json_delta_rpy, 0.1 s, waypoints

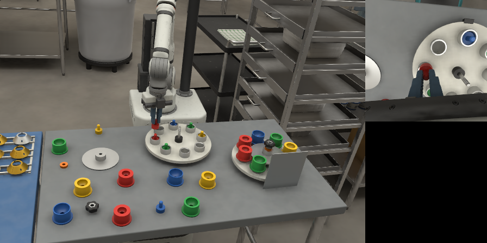R 375 -76 120, 1 0 -100, -21 98 0, 11. Base. Camera 1642 -316 912, -82 23 -52, 21 97 10

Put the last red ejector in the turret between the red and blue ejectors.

{"arm": {"position": {"x": -37.7, "y": 20.7, "z": -13.1}, "rotation": {"roll": 0.4, "pitch": 0.1, "yaw": 0.8}, "grip": 0.00}, "base": {"forward": 0.1, "left": 0.0, "turn_left": 0.0}}
